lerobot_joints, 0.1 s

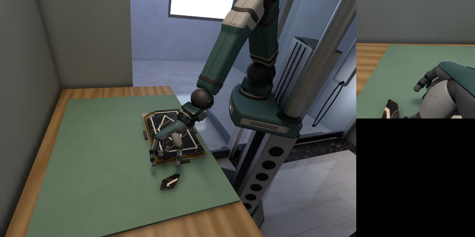R joints -55 30 126 -23 57, 346 469 69, -20 59 -78, 97 22 -8, 37, tips 15 11 124, 15 82 125, 6 43 74. Torso joints 629. Base. Camera 261 866 515, 13 -82 -56, -97 -23 11
{"j1.pos": -54.8, "j2.pos": 29.5, "j3.pos": 126.1, "j4.pos": -23.2, "j5.pos": 56.8, "grip.pos": 38, "thumb_x.pos": 15.0, "thumb_y.pos": 11.2, "thumb_z.pos": 124.3, "index_x.pos": 15.2, "index_y.pos": 82.4, "index_z.pos": 125.2, "middle_x.pos": 6.3, "middle_y.pos": 43.4, "middle_z.pos": 73.8, "t1.pos": 629.2, "forward.pos": 0.0, "left.pos": 0.0, "turn_left.pos": 0.0}

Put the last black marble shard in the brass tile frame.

{"j1.pos": -57.9, "j2.pos": 34.4, "j3.pos": 126.0, "j4.pos": -33.5, "j5.pos": 67.1, "grip.pos": 39, "thumb_x.pos": 15.1, "thumb_y.pos": 10.8, "thumb_z.pos": 124.3, "index_x.pos": 15.2, "index_y.pos": 82.6, "index_z.pos": 125.2, "middle_x.pos": 6.3, "middle_y.pos": 43.4, "middle_z.pos": 73.9, "t1.pos": 629.2, "forward.pos": 0.0, "left.pos": 0.0, "turn_left.pos": 0.0}
